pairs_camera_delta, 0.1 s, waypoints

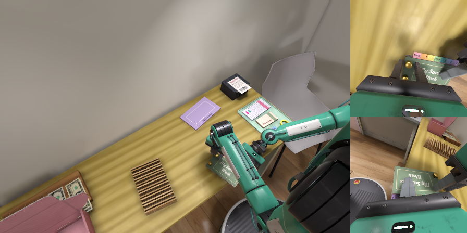R 276 242 994, -68 73 12, -73 -68 3, 0. L 199 182 1045, 6 60 80, 77 48 -42, 34. Base. Camera 983, -6 -60 -80

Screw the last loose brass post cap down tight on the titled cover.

R: position x=+1 y=+0 z=+3 rotation rx=+0.4 ry=+0.3 rz=-0.2 | L: position x=+0 y=+0 z=+0 rotation rx=+0.1 ry=+0.5 rz=+0.8 | base forward=+0 left=+0 turn_left=+0.0
